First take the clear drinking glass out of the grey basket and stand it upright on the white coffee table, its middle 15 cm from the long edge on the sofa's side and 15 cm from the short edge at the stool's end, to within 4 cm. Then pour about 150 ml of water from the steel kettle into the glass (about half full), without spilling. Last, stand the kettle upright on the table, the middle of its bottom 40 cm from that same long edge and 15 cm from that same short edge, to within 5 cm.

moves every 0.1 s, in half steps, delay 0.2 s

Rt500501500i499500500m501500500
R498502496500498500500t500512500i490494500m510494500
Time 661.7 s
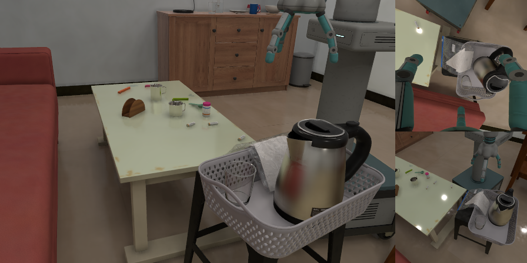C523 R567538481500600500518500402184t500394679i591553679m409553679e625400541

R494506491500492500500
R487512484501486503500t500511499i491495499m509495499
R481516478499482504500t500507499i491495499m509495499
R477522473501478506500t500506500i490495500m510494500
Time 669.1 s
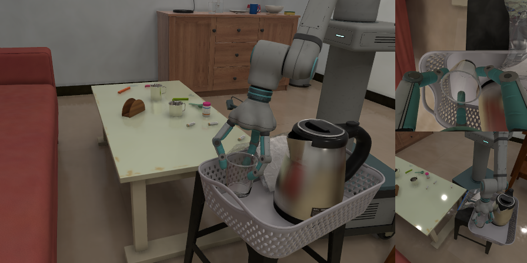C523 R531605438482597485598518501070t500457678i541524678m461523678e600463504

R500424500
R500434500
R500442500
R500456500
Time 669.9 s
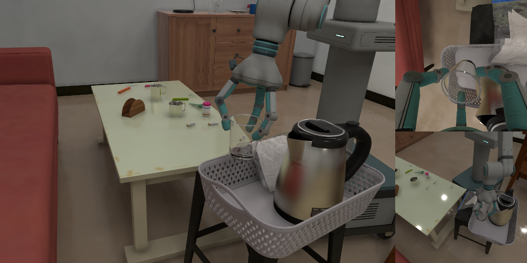C523 R531577438482597485598518501070t500457678i541524678m461523678e603443509

R500500500
hold
hold
hold
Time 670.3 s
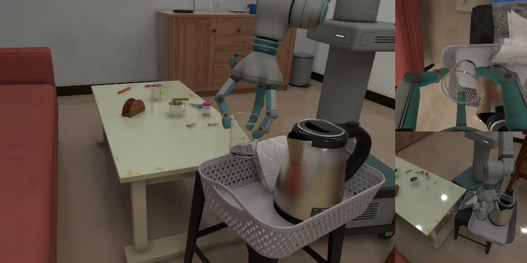C523 R531576438482597485598518501070t500457678i541524678m461523678e604443509

R500500500
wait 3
R491496511
R482496524500502500500
R474496536500506500500t500528488i461479479m536479481
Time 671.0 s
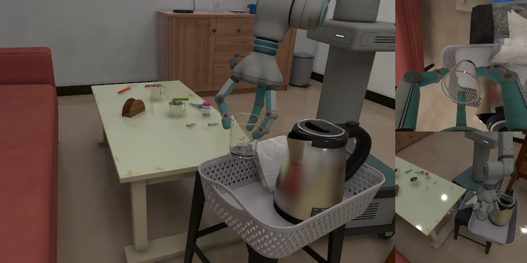C523 R531576437482597485598518501070t500457678i541524678m461523678e603443509

R468498546500508500500
R459496559500508500500
R449496570500508500500
R445500576502510501500
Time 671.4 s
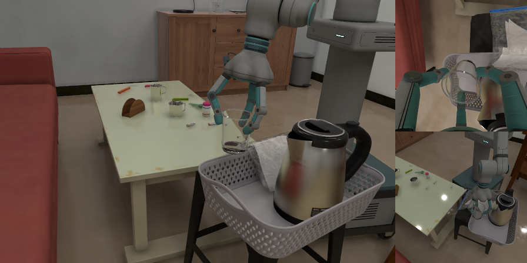C523 R525576445482597486598518497070t500457678i541524678m461523678e601441512

R443504580502512501500
R443510580500512500500
R443518580501512498500
R444528578503512499500
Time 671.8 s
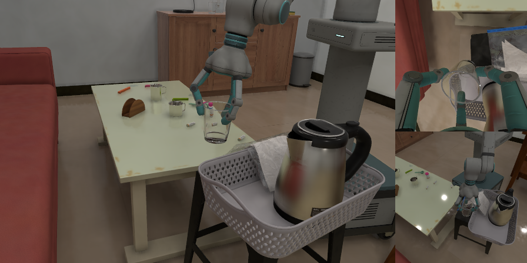C523 R513576461480597488598519490070t500457678i541524678m461523678e594439519

R444532578502510501500
R445536576502510501500
R445538576502512501500
R446540575502512501500
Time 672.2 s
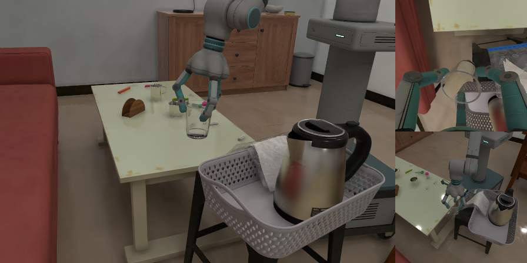C523 R500582479480598490597518482070t500457678i541524678m461523678e586444525

R446542575499512502500
R445540576499512502500
R445540576502512501500
R444540574502510501500
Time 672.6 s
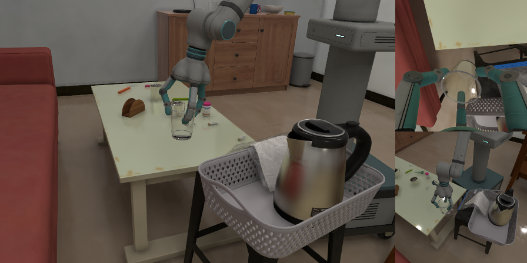C523 R488592496479598492595518473070t500457678i540524678m461523678e578452531

R446540575502510501500
R449542574502512501500
R450542568501510503500
R455546561499508502500i461478479m537480481
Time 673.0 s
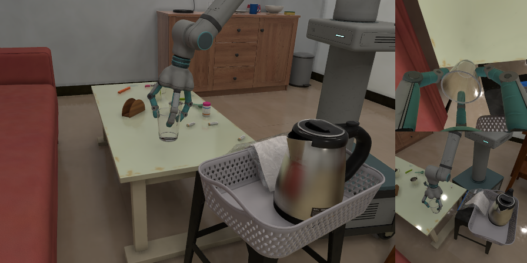C523 R476601513479598495592518465070t500457678i541524678m461523678e570464538

R460548553500506500500
R468548546502504501500
R474546536501504503500
R481540526
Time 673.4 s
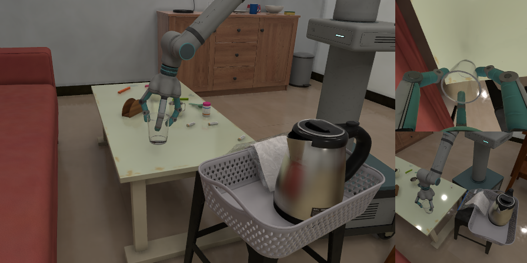C523 R465612527479598496590517459070t500458678i541524678m461523678e565479545

R486534517
R491526511
R496518507
R497508505
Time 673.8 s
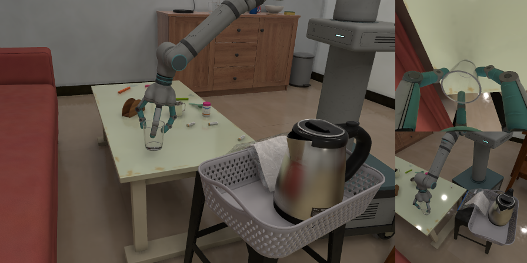C523 R461621533478598496589518458070t500458678i541524678m461524678e565493549

R497500501
hold
hold
hold
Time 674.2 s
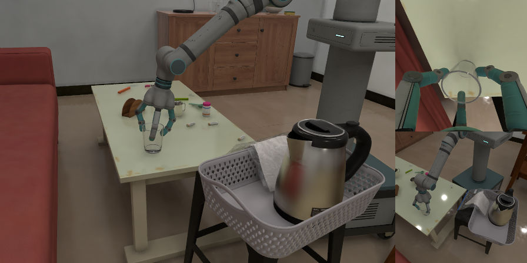C523 R460624535478598496589518458070t500458678i541524678m461524678e565498549

R500502500
R500506500
R500508500
R498506499
R500506500
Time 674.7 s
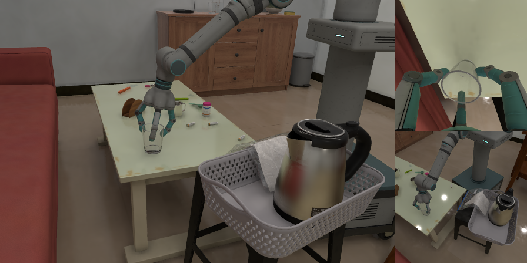C523 R460625534478598496589518458070t500458678i541524678m461524678e565499549

R502506501
R500506500
R500508500
R500508500
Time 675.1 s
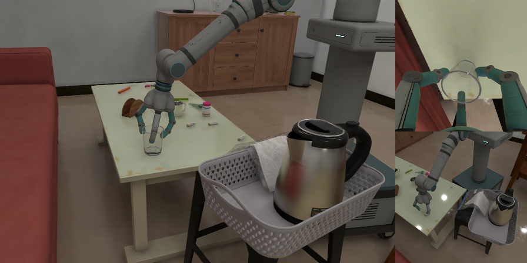C523 R460627534478597496589519458070t500458678i541524678m461524678e566501550

R502498501
hold
hold
R498498499
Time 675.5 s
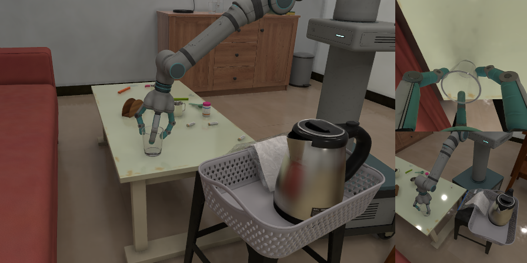C523 R460628534478598496589518458070t500457678i541524678m461523678e566503550

hold
hold
R500500500t500516495i476488491m522488492
Rt500501500i497499500m502499500
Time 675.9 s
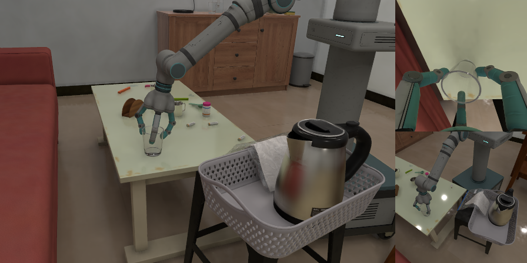C523 R460627534478597496589518458070t500457678i541524678m461523678e566502550

Rt500498500i502501500m499501500
Rt500496500i503502500m497502500
Rt500490500i507504500m493504500
Rt500483500i513508500m486508500
Ri509505500m490505500
Rt500493500i505502500
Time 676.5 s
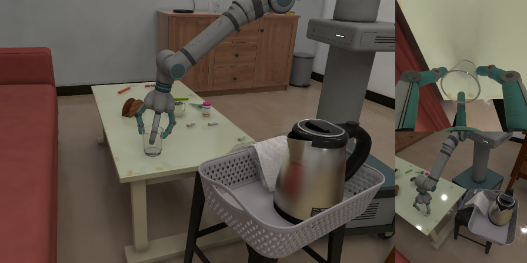C523 R460628534478597496589518458080t500452679i544526679m457525678e566503550

hold
hold
Ri499500500
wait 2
R500488500
R500474500t500496500i503502500m496502500
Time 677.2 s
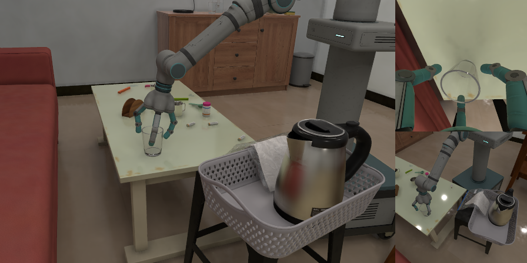C523 R460628534478597496589519458102t500439679i553531679m447530679e566502550

R501460498499502497500
R508456496499504494500t500495500i505503500m495503500
R512446489497506493500t500495500i505503500m495503500
R521442483498510489500t500495500i505503500m495503500
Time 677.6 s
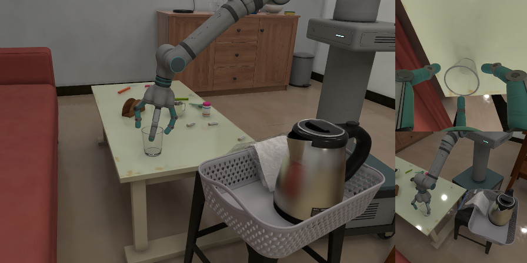C523 R460621534479598496589517457108t500436679i555532679m445532679e565495549

R528440475497514483500t500494500i506503500m494503500
R539446470494518480500t500495500
R545450465494522477500t500493500i506503500m494504500
R548454460494524472500m496503500
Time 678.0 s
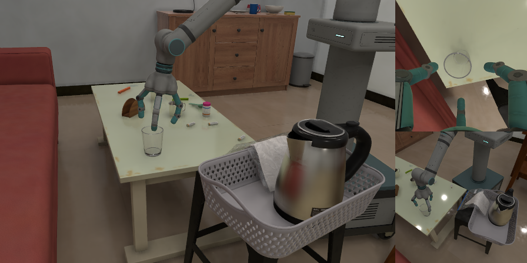C523 R466609529487599495585508449121t500429679i561535679m439535679e564482547

R549456458493524471500t500492500i507504500m493504500
R552458458491526470500t500496500i505503500m496502500
R552456458491526470500t500492500i507504500m493504500
R552456458491524470500t500497500i503502500m497502500
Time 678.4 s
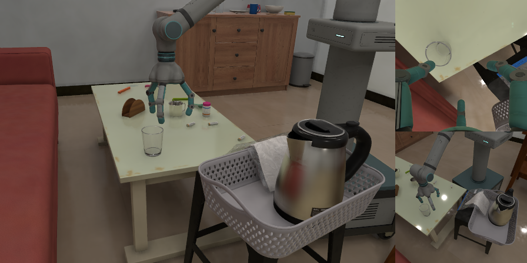C523 R477599521505599490574490434136t500421679i567539679m432539679e564475545

R552458460491524470500t500492500i507504500m493504500
R552458460491526470500t500497500i503502500m497502500
R552458458492526473500t500491500i508505500m492505500
R552456458492526473500t500497500i503502500m497502500
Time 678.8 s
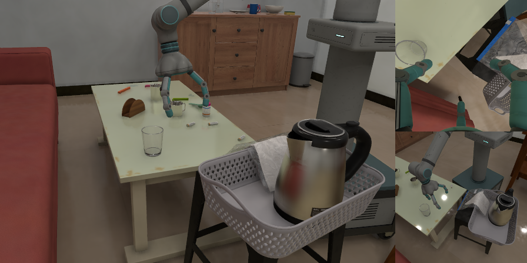C523 R489589511523596481556472422150t500414679i574543679m426543679e565471544

R554458459491526470500t500491500i508505500m492505500
R551458459491524470500t500497500i503501500m497501500
R551458459491524470500t500491500i508505500m492505500
R554458459490526472500t500497500i503501500m497501500
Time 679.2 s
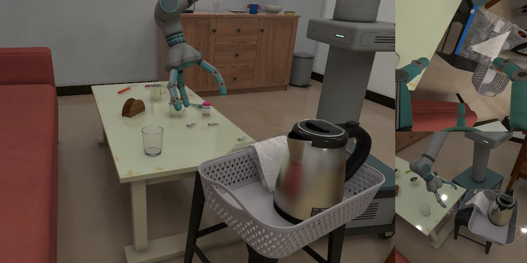C523 R501580501536588470532458415166t500407679i581547679m420547679e565465543

R555464457490526472500t500491500i508505500m492505500
R555466457491526470500t500497500i503502500m497502500
R557474456491524470500t500494500i505503500m495503500
R559478455490524472500
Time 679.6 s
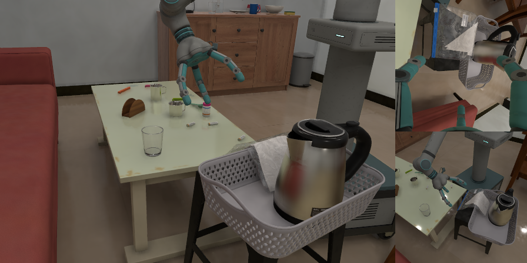C523 R513570492546577456505448415183t500399679i588551679m412551679e567458544

R562484452490526472500m498501500
R563488451492526473500
R565494449492526473500
R565496449490526472500
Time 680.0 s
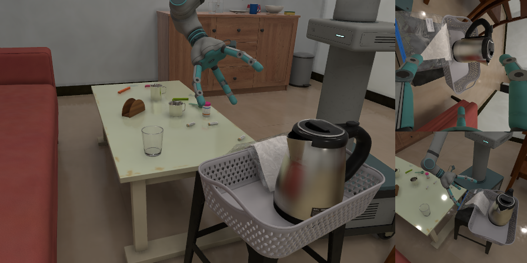C523 R527565481551563442478445420184t500394679i591553679m409553679e569453543

R566498450490526472500
R566498450492524473500
R566498450492524473500
R566498450492526473500
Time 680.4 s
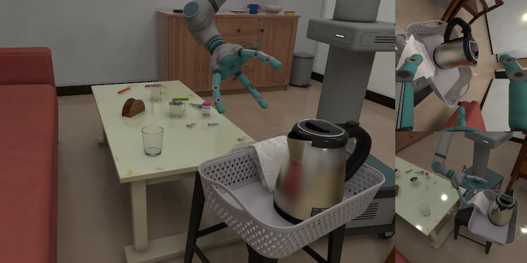C523 R542564469550549428451447430184t500394679i591553679m409553679e571449542

R565498452492526473500
R560496456490524475500
R551498462492520480500
R543500468494516484500
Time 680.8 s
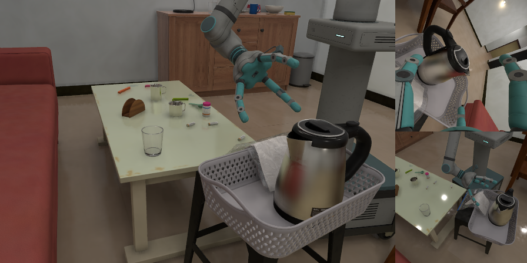C523 R556563458543535417429456445184t500394679i591553679m409553679e574447539

R533500476494512487500
R523498484497508491500
R510498492
hold
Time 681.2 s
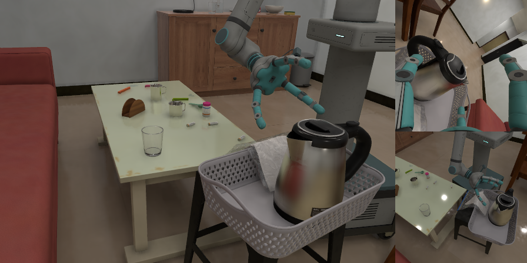C523 R564562451537527411419463455184t500394679i591553679m409553679e576447536

R500500500
R500500500
R501502498
R504506493
R506512487
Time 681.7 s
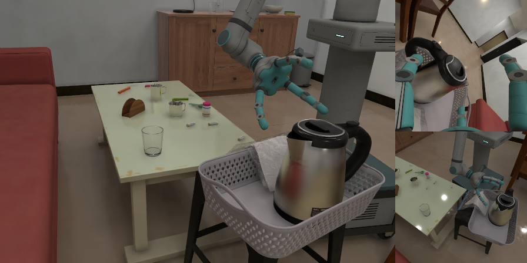C523 R565562450537526411418464456184t500394679i591553679m409553679e577447536

R510522478
R514530468498500499500
R517534463
R519536460500502500500
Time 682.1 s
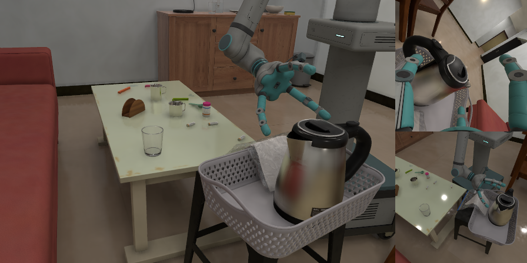C523 R566565447537526411418464456184t500394679i591553679m409553679e577450533

R520532458
R518526459
R515518459
R515514462
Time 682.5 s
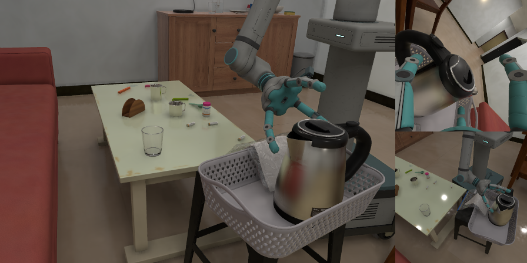C523 R571574437537525410418464456184t500394679i591553679m409553679e579458528

R516512461
R515512462
R513508466
R511506469
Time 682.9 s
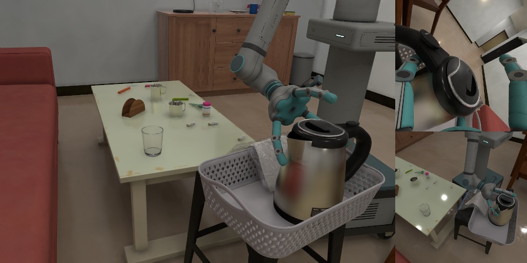C523 R575577428536526410418464456184t500394679i591553679m409553679e581463523

R511506476
R507504486
hold
R499500497
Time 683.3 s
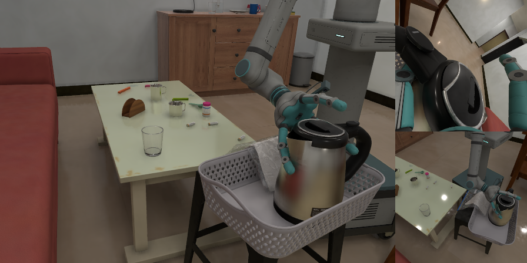C523 R577579423536526410418464456184t500394679i591553679m409553679e584466519

Ri495497500
Ri490494500
hold
Ri492495499
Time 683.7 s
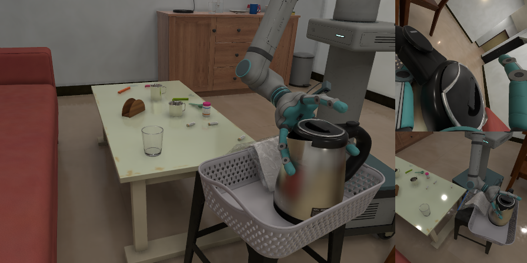C523 R577579422536526410418464456184t500393679i588551680m409553679e584466519

Ri491495499
Ri491495499
Ri490494500
Ri489494500
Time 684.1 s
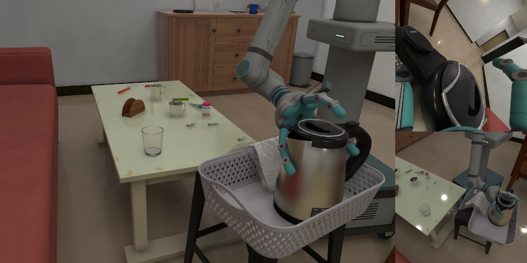C523 R577579422536526410418464456180t500393679i576544679m409553679e584466519

Ri489493500
Ri489494500
Ri489494500
Rt500503500i499500500m501499500
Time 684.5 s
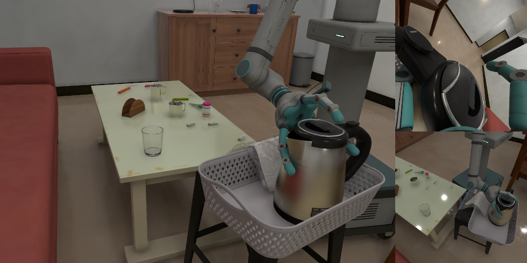C523 R577579422536526410418464456170t500393679i563537679m409553679e584466519

Rt500512504i492495500m512493505
Rt500521505i482489497m525485507
Rt500526506i473484495m533481508
Ri479488495m529480506
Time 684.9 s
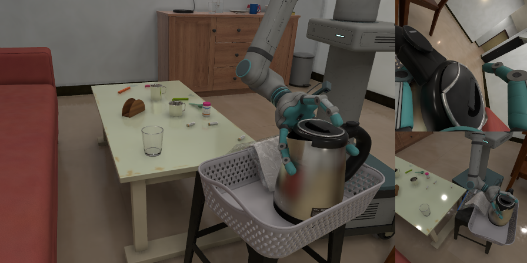C523 R577579422536526410418464456163t500396679i557533679m410552679e584466519

Rt500524501i485491495m528475502
Ri493496498m524473501
Rm521472501
Rm517474502
